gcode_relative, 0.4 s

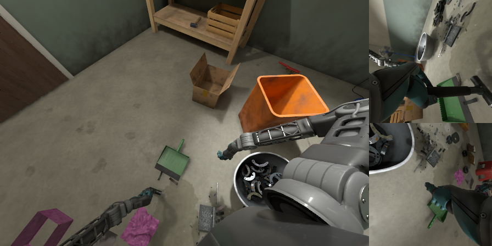R 225 -386 343, 56 -22 -80, -38 78 -49, 0, tips 65 96 80, 23 80 104, 5 84 111, -13 79 106. L 324 156 267, 43 -45 -78, 69 72 -4, 12, tips 15 -27 124, 15 -62 127, 7 -45 63, -11 -43 55. Base. Head -38 63. Camera 209 -39 1153, 36 -28 -89, -62 -79 0

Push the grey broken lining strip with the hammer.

T2 G91 G1 X8.0 Y0.1 Z-3.5 A-0.1 B0.6 C-1.1 S0.0
